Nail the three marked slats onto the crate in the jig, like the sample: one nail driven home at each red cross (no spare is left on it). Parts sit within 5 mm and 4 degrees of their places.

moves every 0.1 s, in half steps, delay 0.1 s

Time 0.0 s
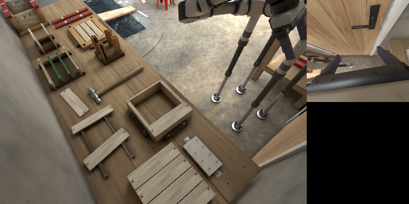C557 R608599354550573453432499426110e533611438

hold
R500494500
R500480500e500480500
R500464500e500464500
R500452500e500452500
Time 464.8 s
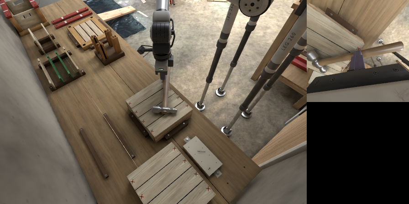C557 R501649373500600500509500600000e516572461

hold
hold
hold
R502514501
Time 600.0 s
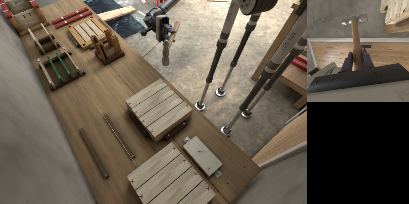C557 R514620409544479413493596474029e562598499

R474640481541500488500
R507446493484500506500
R530334509453502513500e557484526
R529342521449500513500e555494523
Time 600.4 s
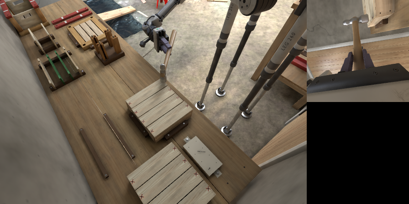C557 R511634406544491411497599489029e556601497

R494534505504500498500e491504496
R463704486558500485500
R474638481541498488500
R506446492485500504500
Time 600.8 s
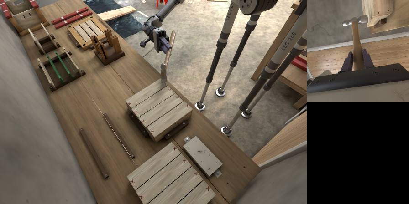C557 R509646406544498410501600498029e555600496

R530334509453502513500e559484528
R532342521449500515500e557494524
R495534506504500498500e492504497
R462704485559500483500
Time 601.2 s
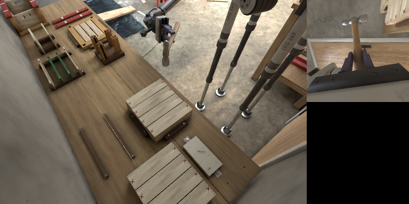C557 R514621408545480413493596474028e562599499

R474638481541500488500
R504454491486500505500
R520388500470502511500
R515410503473500507500
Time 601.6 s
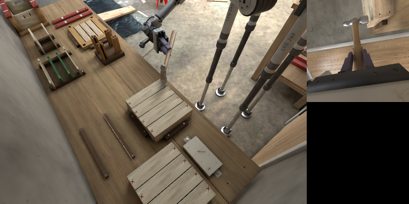C557 R510636405544492410497599490028e555601496

R506462502484498501500e508498503
Re500494500
R501496498494500501500
R500498500
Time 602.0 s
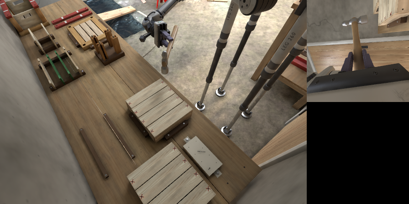C557 R512628405545486412496598482028e558599498

hold
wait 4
R501496498
hold
R502496501
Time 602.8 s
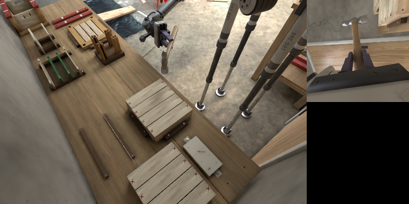C557 R512628405544486411496598482028e558600498

hold
hold
Re504506501
Re516532502
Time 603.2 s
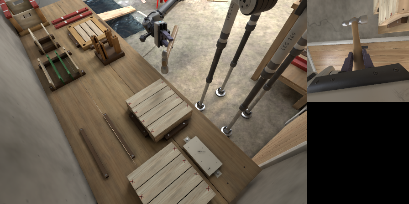C557 R512628405544486412496598482028e559600498

Re527560500
Re532576496
Re531580491
Re529580487
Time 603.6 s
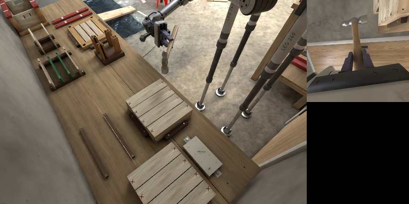C557 R512628405544486411496598482028e562608498

R501496498e528580481
Re526580477
R498496499e523578472
R488500496500504507500e510564473
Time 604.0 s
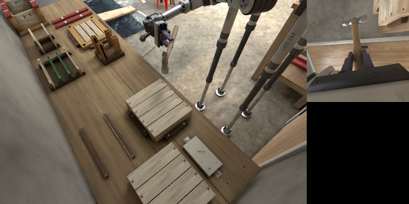C557 R512628405544486411496598482028e568623495

R473504493504506518500e492532480
R459508488511510525500e477502491
R452510488515510531500e470484498
R449512488517512534500e469478502
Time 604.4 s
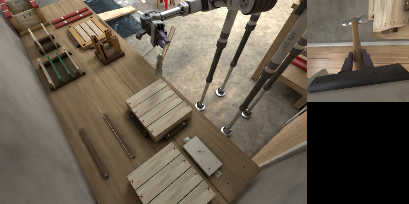C557 R506630403541499409482598491028e567629491

R449510488517510534500e470478501
R449510488515510533500e473478500
R448510487515512533500e474478499
R447510489515512533500e478480499
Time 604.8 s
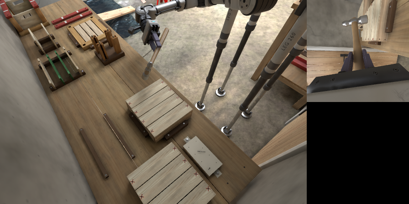C557 R495633401532521408460591506028e561623492

R448508490517512534500e478480499
R448508490517510534500e478478499
R447510489515510533500e480480498
R445508490515512533500e480478498
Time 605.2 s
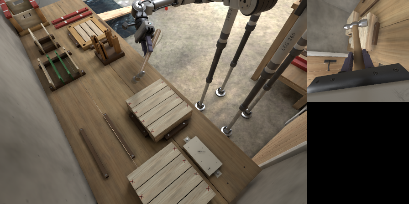C557 R484635398518540410441577523028e556618492

R447508491515512533500e484482498
R447508491517512534500e484482498
R447506491517512534500e481480496
R447506491515510533500e482484494
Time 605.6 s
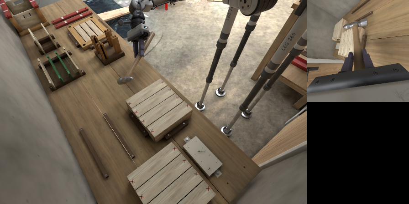C557 R473638396499555416428557538028e552612492

R447506491515510533500e482480494
R446506493517510534500e482480494
R446504493517510534500e480478493
R446504493517510534500e479476492
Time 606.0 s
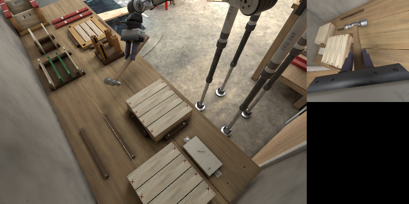C557 R462639394479564426420533551028e548606492

R446504493517512534500e479472492
R445512490517512534500e475474490
R444520489517510534500e472482485
R449548485515508528500e471508479
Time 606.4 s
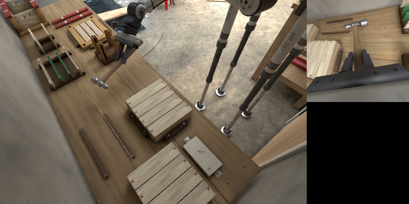C557 R450642392458566438421507560028e544600490

R458576482508504520500e471538472
R471592482502502511500e478558472
R482582484e485552477
R491554491e492536484
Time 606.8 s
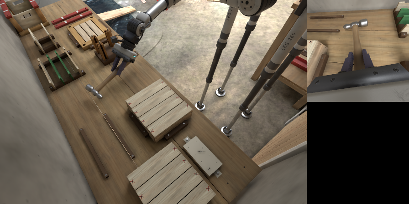C557 R442657389449565444422494563028e538604485

Re497518493
hold
hold
R502498501
R502498501498500503500
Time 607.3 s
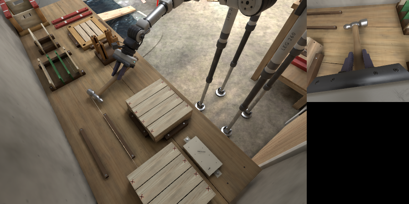C557 R442662388449565444422494563028e536608483

hold
R500496500499500504500
hold
hold
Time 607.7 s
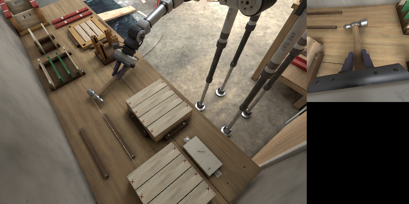C557 R442662388449565444423493563028e537608483

R500512500
R500526500
R500528500
R500518500
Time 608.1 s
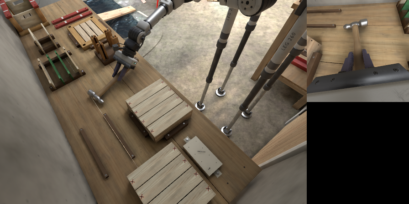C557 R442665388449565444423493563028e537610483

R502518501
R502520501505500496516
hold
hold
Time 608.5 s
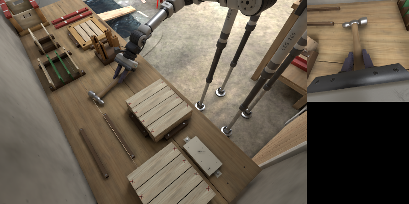C557 R441669388448564444423492563028e537613482

hold
hold
hold
hold
R503474502
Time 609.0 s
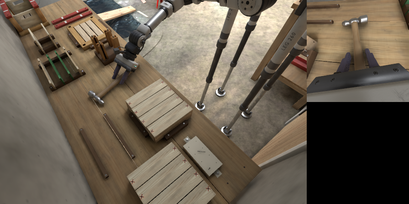C557 R442669388449566445423492563044e537612482

R507448507500500500526
R511430513
R514430515501500496500
R519424518503500490500
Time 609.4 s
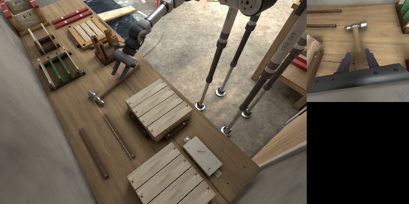C557 R443661389449566445423492563044e538607485

R524418522505500486500
R526414526506500485500
R526416526507502483500
R522428521508502486500
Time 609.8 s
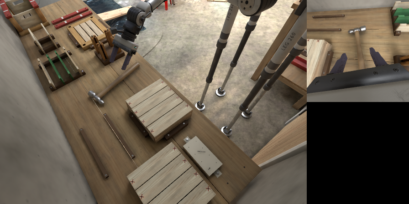C557 R447644394454571447422497563070e540595488

R518444516505500489500
R510470510502500494500
R502490504
hold
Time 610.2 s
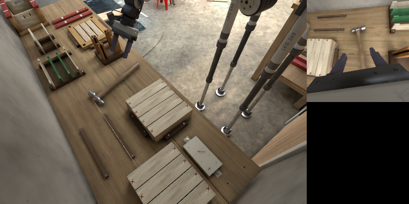C557 R451632397459577450423501564070e541585489

hold
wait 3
R500502500
hold
hold
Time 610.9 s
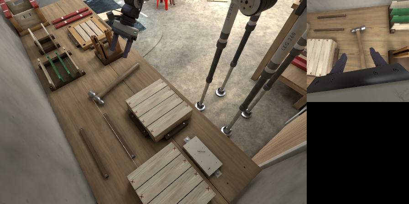C557 R451633397459577450423501564070e541585489

hold
hold
hold
hold
